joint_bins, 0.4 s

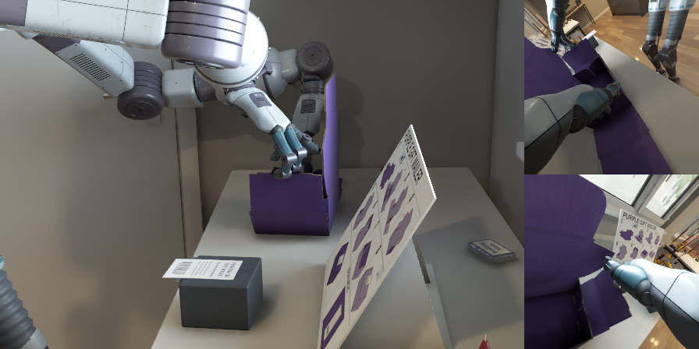R joints 96 5 -103 101 60 -109 148, 558 144 146, -1 3 -100, 63 -77 -3, 0, tips 83 118 98, 33 100 130, 7 104 137. L joints 39 45 -12 82 74 -101 -88, 617 472 72, 3 17 -99, 10 98 17, 0, tips 83 -118 98, 33 -100 130, 7 -105 137. Torso joints 534. Base. Camera 671 -1273 543, -9 96 -27, 100 8 -4

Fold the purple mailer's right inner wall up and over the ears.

123 102 137 97 126 123 120 0 128 128 128 128 128 128 128 128 128 128 128 128 129 128 128 129 0 128 128 128 128 128 128 128 129 129 127 128 128 128
